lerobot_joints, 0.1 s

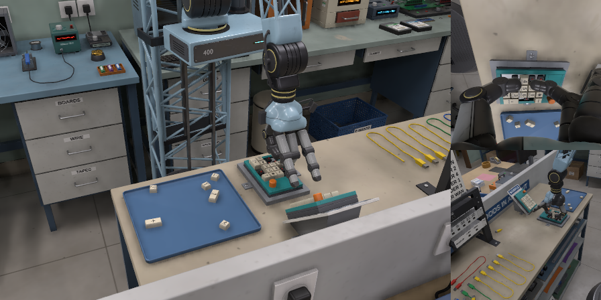R joints 9 35 1 125 -3 15 4, 598 -77 47, 9 -1 -100, 99 -14 9, 15, tips 0 -20 158, 30 124 158, 0 18 160, -30 122 160. Torso joints 564. Camera 1317 -691 686, -71 44 -55, 52 86 1
{"j1.pos": 9.2, "j2.pos": 34.7, "j3.pos": 1.4, "j4.pos": 125.1, "j5.pos": -3.5, "j6.pos": 15.2, "j7.pos": 3.5, "grip.pos": 10, "thumb_x.pos": 0.0, "thumb_y.pos": -20.4, "thumb_z.pos": 157.9, "index_x.pos": 30.3, "index_y.pos": 123.9, "index_z.pos": 157.6, "middle_x.pos": 0.0, "middle_y.pos": 18.1, "middle_z.pos": 160.3, "ring_x.pos": -30.3, "ring_y.pos": 121.9, "ring_z.pos": 159.5, "t1.pos": 563.9}

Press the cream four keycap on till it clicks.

{"j1.pos": 9.3, "j2.pos": 35.3, "j3.pos": 1.4, "j4.pos": 123.3, "j5.pos": -3.4, "j6.pos": 16.4, "j7.pos": 3.4, "grip.pos": 10, "thumb_x.pos": 0.0, "thumb_y.pos": -20.3, "thumb_z.pos": 158.0, "index_x.pos": 30.3, "index_y.pos": 124.3, "index_z.pos": 157.2, "middle_x.pos": 0.0, "middle_y.pos": 17.9, "middle_z.pos": 160.4, "ring_x.pos": -30.3, "ring_y.pos": 125.9, "ring_z.pos": 155.5, "t1.pos": 563.9}
